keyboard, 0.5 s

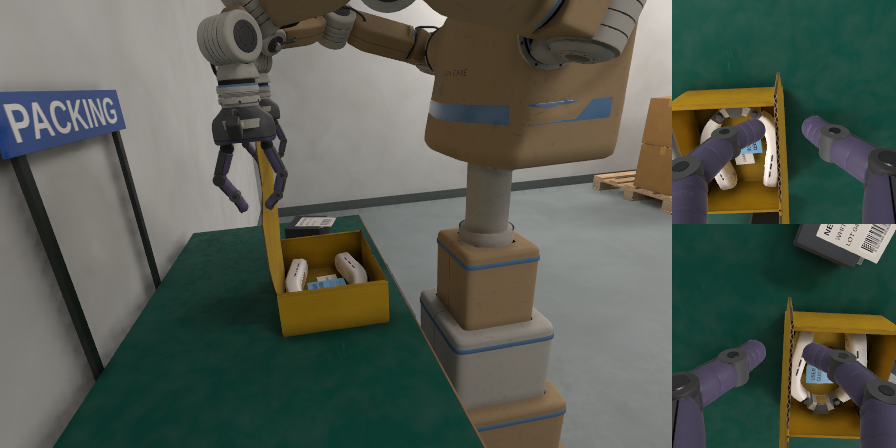R -192 169 975, 0 100 0, 99 0 13, 26, tips 0 -21 146, 0 21 147. L -142 168 575, 0 100 0, -99 0 -12, 25, tips 0 21 146, 0 -21 146. Base. Camera 475, -3 35 94, 100 8 0

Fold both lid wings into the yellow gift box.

R> d1 f39 L> d1 f39
